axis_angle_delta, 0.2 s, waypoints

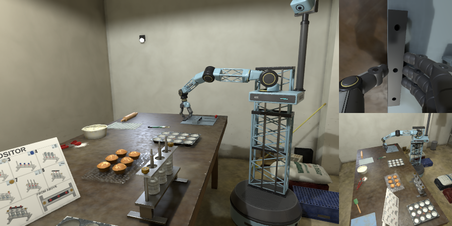R 26 -855 30, -3 12 -99, -31 94 12, 27, tips 0 -26 175, 30 24 178, 0 24 177, -30 24 178. Base. Camera 1978 533 566, -75 -63 -20, -64 77 -3

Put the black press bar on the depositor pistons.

position: -0.1 0.2 1.0; rotation: -0.86 -0.24 0.44 0.1; gripper: 1.2; thumb: 0.0 2.0 -0.8; index: 0.0 -1.1 -0.3; middle: 0.0 -1.0 -0.3; ring: 0.0 -1.1 -0.3
base: 0.0 0.0 0.0
